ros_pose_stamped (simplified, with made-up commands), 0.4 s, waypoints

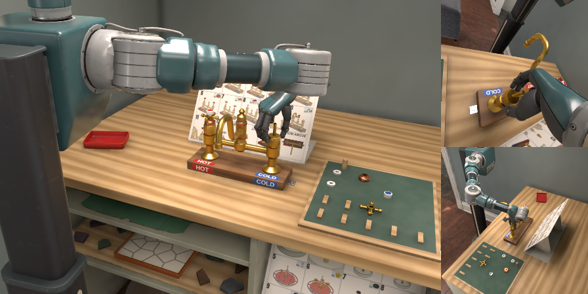R 465 -382 1003, -1 0 -100, -68 74 1, 42, tips 16 18 125, 24 75 125, 6 75 125, -10 40 65, -22 39 60. Base. Camera -636 -498 1512, 87 22 -45, 25 -97 2
pose: {position: {x: 0.4654, y: -0.3824, z: 1.0032}, orientation: {x: 0.362, y: -0.932, z: -0.001, w: 0.007}}
gripper: {position: 0.0424}
thumb: {thumb_x: 0.0155, thumb_y: 0.0178, thumb_z: 0.1246}
index: {index_x: 0.0241, index_y: 0.0751, index_z: 0.1254}
middle: {middle_x: 0.0063, middle_y: 0.0752, middle_z: 0.1254}
ring: {ring_x: -0.0100, ring_y: 0.0399, ring_z: 0.0647}
little: {little_x: -0.0215, little_y: 0.0393, little_z: 0.0598}
base: {forward: 0.0000, left: 0.0000, turn_left: 0.000}

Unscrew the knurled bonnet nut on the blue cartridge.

pose: {position: {x: 0.4649, y: -0.3817, z: 1.0032}, orientation: {x: -0.074, y: -0.997, z: -0.001, w: 0.004}}
gripper: {position: 0.0422}
thumb: {thumb_x: 0.0156, thumb_y: 0.0171, thumb_z: 0.1246}
index: {index_x: 0.0241, index_y: 0.0756, index_z: 0.1254}
middle: {middle_x: 0.0058, middle_y: 0.0759, middle_z: 0.1253}
ring: {ring_x: -0.0101, ring_y: 0.0400, ring_z: 0.0657}
little: {little_x: -0.0213, little_y: 0.0395, little_z: 0.0595}
base: {forward: -0.0001, left: 0.0000, turn_left: 0.000}
